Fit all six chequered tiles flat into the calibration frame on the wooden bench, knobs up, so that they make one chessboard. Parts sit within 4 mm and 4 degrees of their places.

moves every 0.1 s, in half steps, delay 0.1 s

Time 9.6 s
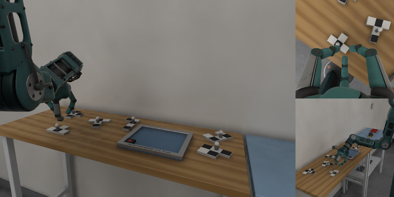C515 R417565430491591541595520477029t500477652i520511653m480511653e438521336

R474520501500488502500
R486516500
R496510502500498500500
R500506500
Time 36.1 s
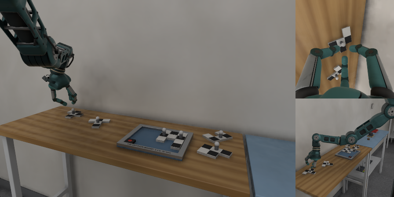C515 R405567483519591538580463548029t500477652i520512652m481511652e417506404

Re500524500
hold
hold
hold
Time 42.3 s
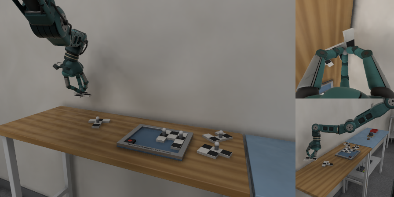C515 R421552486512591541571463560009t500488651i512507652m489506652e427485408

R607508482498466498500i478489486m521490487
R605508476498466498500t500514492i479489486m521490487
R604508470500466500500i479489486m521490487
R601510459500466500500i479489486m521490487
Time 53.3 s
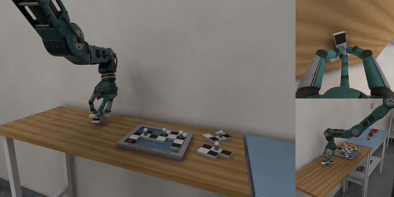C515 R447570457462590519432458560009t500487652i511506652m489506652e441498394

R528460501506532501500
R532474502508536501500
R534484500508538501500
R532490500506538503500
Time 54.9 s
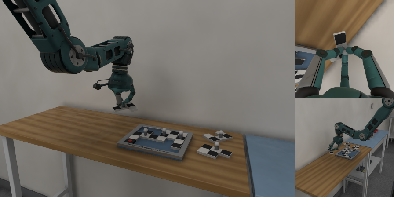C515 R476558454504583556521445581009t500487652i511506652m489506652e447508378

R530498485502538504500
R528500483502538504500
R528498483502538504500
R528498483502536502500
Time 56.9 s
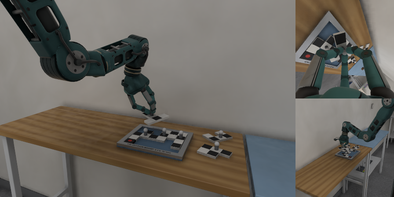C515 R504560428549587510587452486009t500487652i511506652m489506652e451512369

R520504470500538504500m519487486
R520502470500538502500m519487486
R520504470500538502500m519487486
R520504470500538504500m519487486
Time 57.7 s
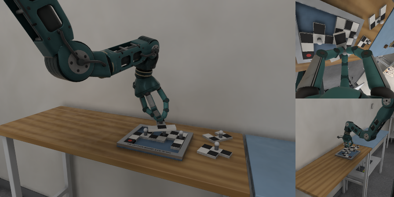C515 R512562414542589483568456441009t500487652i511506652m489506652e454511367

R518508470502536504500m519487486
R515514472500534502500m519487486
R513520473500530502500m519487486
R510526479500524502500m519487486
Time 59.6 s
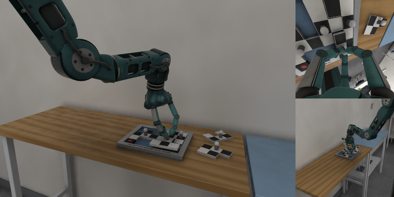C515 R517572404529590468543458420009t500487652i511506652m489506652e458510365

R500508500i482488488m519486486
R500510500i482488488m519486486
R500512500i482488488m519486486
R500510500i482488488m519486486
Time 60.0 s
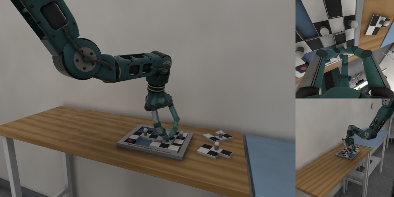C515 R517574404528591468543459420009t500487652i511506652m489506652e459510365

R500508500i482488488m519486486
R500506500i482488488m519486486
Ri482488488m519486486
R500502500i482488488m519486486
Ri482488487m519486486
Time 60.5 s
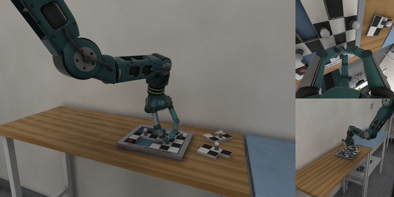C515 R517576404528591468543459420009t500487652i511506652m489506652e459510365

Ri482488488m519486486
Ri482488488m519486486
Rt500512494i486491491m514489490
Rt500504498i495497497m505496497
Rt500499500i501500500m499500500
Rt500499500
Rt500498500i501501500m499501500
Rt500498500i502501500m498501500
Rt500494500i505503500m495503500
R500502500t500493500i507504500m493504500
Ri505503500m495503500
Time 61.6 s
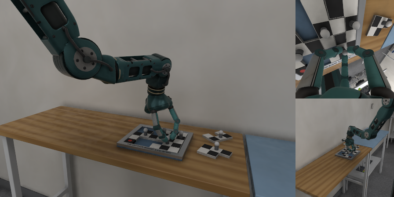C515 R517576404528591468543459420017t500483652i514508652m485508652e459510365

hold
R500496502
R498486504
R497474508
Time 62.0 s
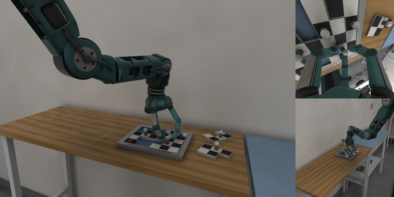C515 R517576404528591468543459420028t500478652i519511652m481511652e459510366

R502454514502506496500
R512434520505516495500
R527424523507524491500
R541422525509532489500
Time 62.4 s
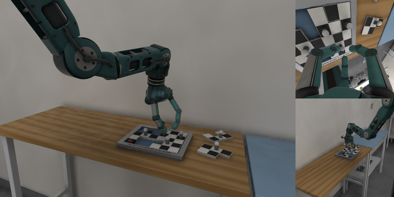C515 R518566407528591468538459417028t500478652i519511652m480511652e459509367

R552428522512534487500
R556436521512536487500
R554444518512536487500
R554446520512534487500
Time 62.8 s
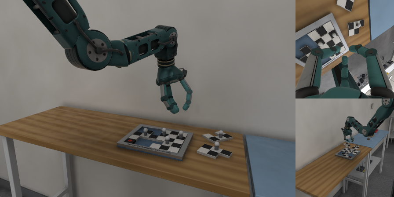C515 R528551412528591468513464408028t500478652i519511652m480511652e465504371

R554448518512534487500
R554448518512534485500
R554450518512534485500
R554452518512534487500
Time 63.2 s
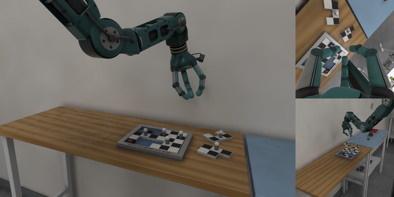C515 R540540416529591469485472405028t500478652i519511652m480511652e472497376

R554454518514534487500
R554456518514534487500
R554458518512534487500
R554460518512534487500
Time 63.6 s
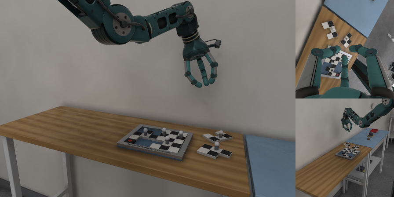C515 R552530420529591470458484411028t500478652i519511652m480511652e478488380

R548464518512530487500
R541468515509526489500
R531474512507520491500
R525480509507516493500
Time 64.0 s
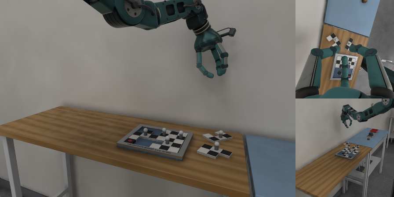C515 R563522423529591470438495422028t500478652i519511652m480511652e484477385

R515488506504510496500
R510494503502506498500
hold
hold
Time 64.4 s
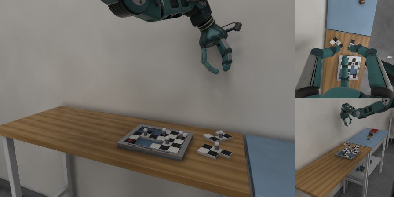C515 R567519425530591470431499428028t500478652i519511652m480511652e487471387

hold
hold
R500504500e500508500
R500514500e500518500
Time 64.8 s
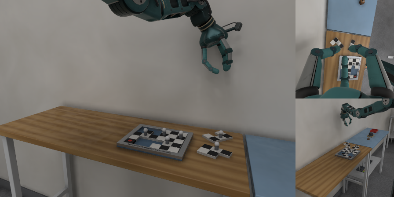C515 R567519425530591471431499428028t500478652i519511652m480511652e487471387

R500526500e500528500
R500536500e498536500
R500546500e498544500
R500554500e498546500
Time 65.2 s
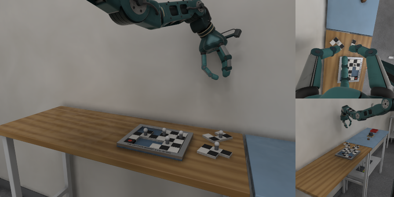C515 R567525425530591471431499428028t500478652i519511652m480511652e487476387

R500554500e498546500
R500546500e498546500
R500544500e498546500
R500544500e498546500
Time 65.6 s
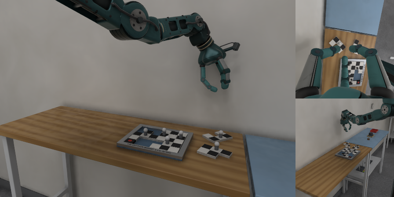C515 R567537425530591471431499428028t500478652i519511652m480511652e487486387

R500544500e500546500
R500546500e498546500
R500546500e498546500
R500544500e498546500
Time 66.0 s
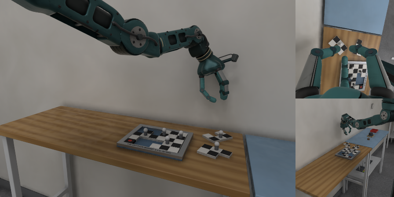C515 R567547425530591471431499428028t500478652i519511652m480511652e487496387

R500544500e500546500
R500542500e500544500
R500542500e500544500
R500544500e498546500
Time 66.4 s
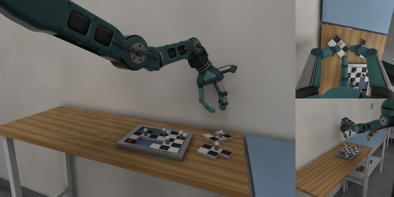C515 R567556425530591471431499428028t500478652i519511652m480511652e487506387

R500546500e498546500
R500546500e498546500
R500540500e498546500
R500530500e500542500
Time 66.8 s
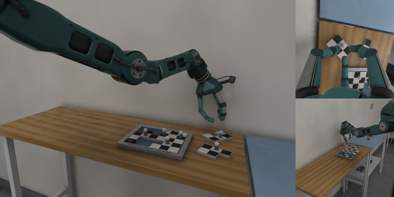C515 R567566425530591471431499428028t500478652i519511652m480511652e487516387

R498520500e500528500
Re498512500
hold
hold
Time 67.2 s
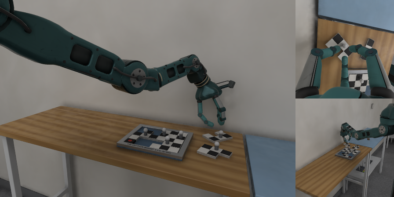C515 R567569425530591471431499428028t500478652i519511652m480511652e487522387

R500502500
hold
hold
R502508496
R507518493
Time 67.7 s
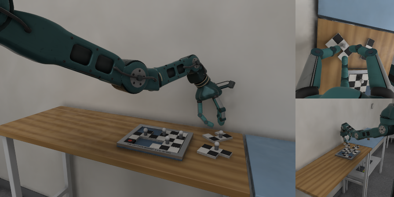C515 R567570425530591471431499428028t500478652i519511652m480511652e487522387

R509528489
R511532489
R509528491
R507520495
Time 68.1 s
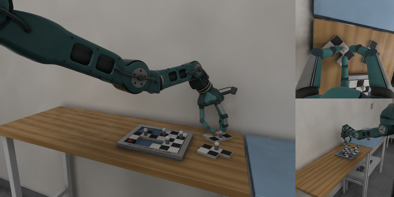C515 R569576422530591470431499428028t500478652i519511652m480511652e488522386

hold
R500502498
hold
hold
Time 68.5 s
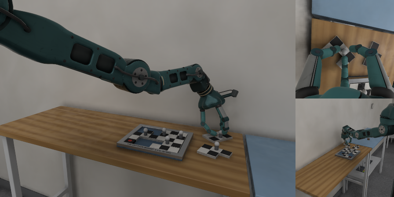C515 R570578422530591471431499428028t500478652i519511652m480511652e488522386

Rt500501500i499499500m501499500
Rt500504500i497498500m504498500
hold
Rt500504500i497498500m504498500
Rt500504500i497498500m504498500
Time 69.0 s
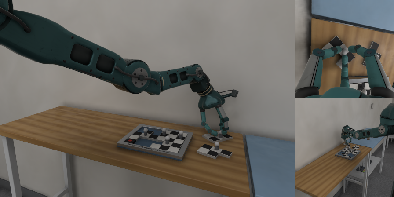C515 R570578422530591471431499428022t500481652i517510652m483510652e488522386

Ri497498500m504498500
Rt500504500i497498500m504498500
Rt500504500i496498500m504498500
R500500500m504498500
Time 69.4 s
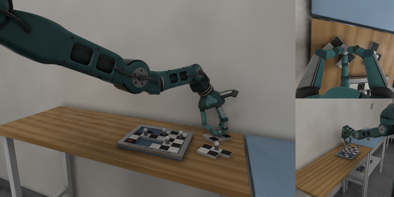C515 R570578422530591471431499428014t500485652i514508652m487507653e488522386

Rt500501499i497498498m503498498
Rt500508496i489494494m511493493
Rt500514492i482489488m519489487
Rt500516491i480488487m520488486
R500494500
R500488500t500514492
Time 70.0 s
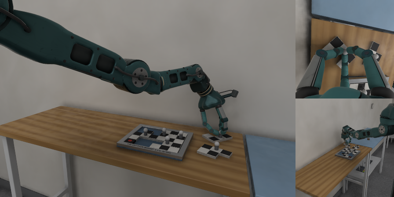C515 R570578422530591471431499428009t500488651i512507652m489506652e488522386

R500482500
R500478500
R500480500
R500488500
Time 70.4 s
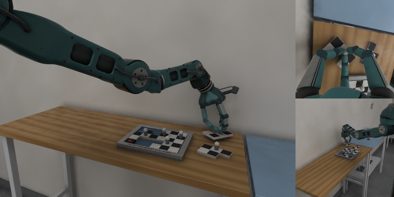C515 R570574422530591471431499428009t500488651i512507652m489506652e488522386

R500494500
hold
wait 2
R500496500
R500490500e498492500
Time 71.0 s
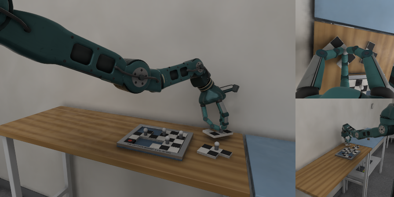C515 R570573422530591471431499428009t500488651i512507652m489506652e488522386

R500480500e498482500
R498468500e498470500
R498460500e498462500
R500452500e500458500
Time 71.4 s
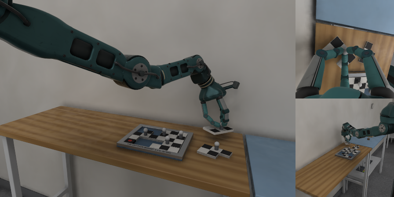C515 R570569422530591470431499428009t500488651i512507652m489506652e488518386

R500450500e500460500
R500452500e500462500
R500462500e500464500
R500468500e498466500
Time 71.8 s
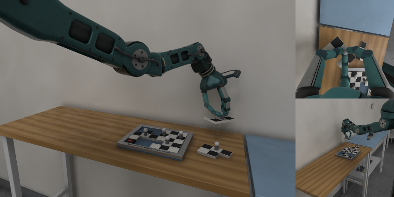C515 R570558422530591471431499428009t500488651i512507652m489506652e488509386

R500468500e498466500
R498466500e498466500
R498464500e498464500
R500460500e500462500
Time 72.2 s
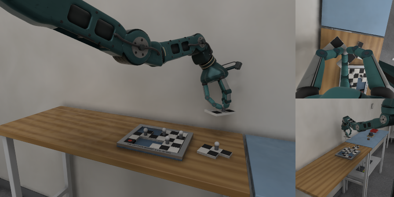C515 R570551422530591471431499428009t500488651i512507652m489506652e488502386

R500464500e500464500
R500464500e500464500
R500466500e498464500
R500464500e498464500
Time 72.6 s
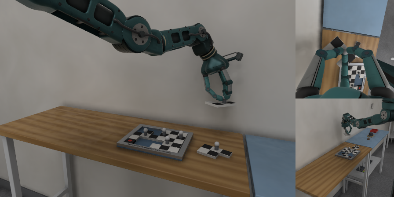C515 R570543422530591471431499428009t500488651i512507652m489506652e488494386

R500464498e498464500
R500462500e498464500
R500464500e498466500
R498466500e498466500
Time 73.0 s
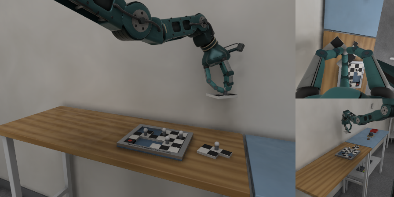C515 R570535422530591471431499428009t500488651i512507652m489506652e488486386

R498464500e498462500
R500460500e500458500
R500460500e500460500
R500464500e500462500
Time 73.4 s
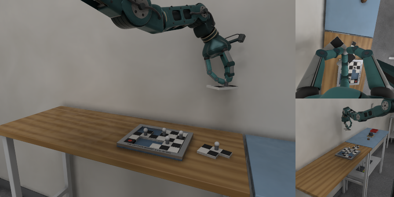C515 R570527422530591471431499428009t500488651i512507652m489506652e488478386

R500472500e498464500
R500484500e498476500
Re498490498
hold
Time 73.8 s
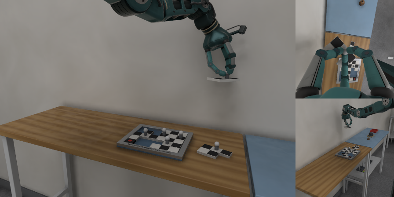C515 R570521422530591471431499428009t500488651i512507652m489506652e488471386

hold
R494500501500496500500
R488504501500490500500
R480508502500482500500
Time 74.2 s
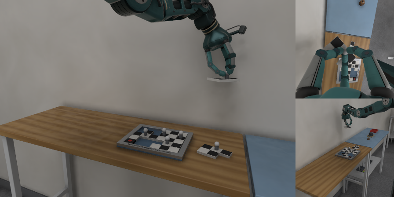C515 R569522422530591471432499427009t500488651i512507652m489506652e488472385

R473510503500476500500
R467514504500468500500
R463516506500464500500
R461518504500462500500
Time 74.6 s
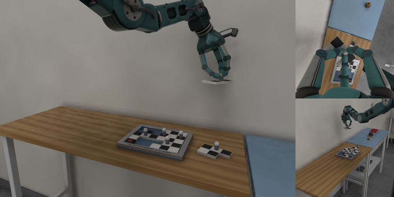C515 R564524423535591477446500416009t500488651i512507652m489506652e483483382

R461518504500462500500
R461520504500462500500
R461520506500462500500
R461520506500462500500
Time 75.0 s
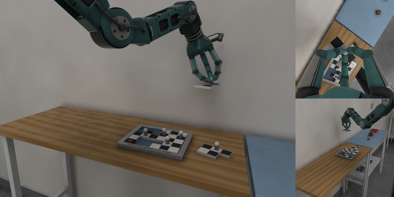C515 R556528424541590488472500404009t500488651i512507652m489506652e477493376

R461520506500462502500
R461520504500462502500
R461520504500462500500
R463522504500462500500
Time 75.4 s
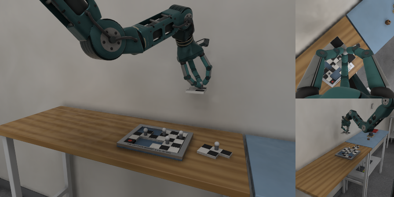C515 R548533426543591500500500400009t500488651i512507652m489506652e472500371

R463522506500462502500
R463522506500462502500
R463522504500462500500
R463524504500462500500
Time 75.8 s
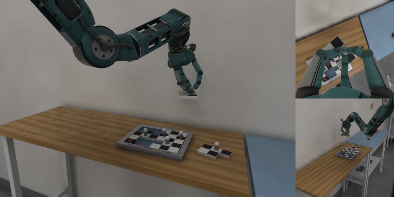C515 R539537427541591512529500404009t500488651i512507652m489506652e469504367

R463524504500462500500
R463524504500462502500
R463524506500462502500t500514493i480488487
R463526506500462500500
